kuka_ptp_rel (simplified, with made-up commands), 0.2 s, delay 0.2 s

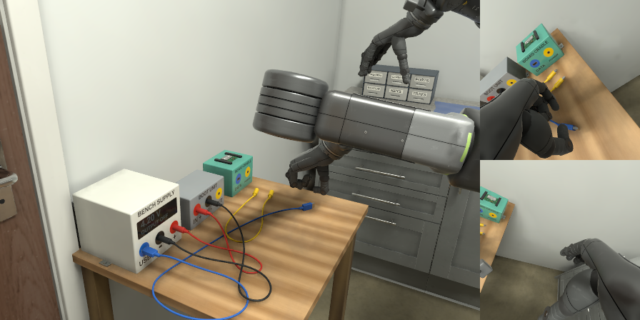R joints 127 29 -80 112 -94 98 -98, 433 -57 303, 0 0 -100, 100 0 0, 96, tips 15 -12 123, 21 106 124, 4 106 125, -13 107 122, -28 104 102. L joints 112 41 -116 125 55 -79 110, 464 158 42, -2 -3 -100, -94 -33 3, 13, tips 17 -28 106, 17 -68 108, 7 -44 74, -10 -41 66, -22 -39 60. Torso joints 207. Base. Camera -91 867 501, 69 -61 -39, -66 -75 1

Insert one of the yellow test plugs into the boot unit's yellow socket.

L: PTP_REL {A1 -1.62, A2 -0.31, A3 0.62, A4 -3.75, A5 -1.04, A6 0.40, A7 2.07}
L: GRIP(10.9)
L: SET_thumb({thumb_x 0.8, thumb_y 3.7, thumb_z 2.6})
L: SET_index({index_x -1.8, index_y -9.3, index_z 5.2})
L: SET_middle({middle_x -1.0, middle_y 0.0, middle_z 2.0})
L: SET_ring({ring_x 0.0, ring_y 0.0, ring_z 3.0})
L: SET_little({little_x 1.0, little_y 1.0, little_z 2.0})
